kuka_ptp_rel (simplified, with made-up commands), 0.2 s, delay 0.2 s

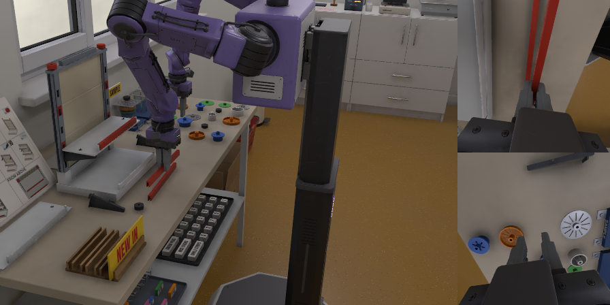R joints 124 -16 -12 110 -133 27 39, 444 -260 863, 1 0 -100, 100 0 1, 27. L joints 110 18 32 121 -88 -42 17, 347 122 831, 0 0 -100, -100 2 0, 9. Torso joints 823. Base. Camera -199 1437 1521, 23 -88 -41, -96 -27 3

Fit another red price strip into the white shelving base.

R: PTP_REL {A1 0.05, A2 -0.02, A3 -0.02, A4 0.02, A5 -0.03, A6 0.05, A7 0.00}
L: PTP_REL {A1 0.08, A2 -0.07, A3 0.30, A4 -0.82, A5 1.31, A6 -0.40, A7 -1.17}
L: GRIP(0.3)
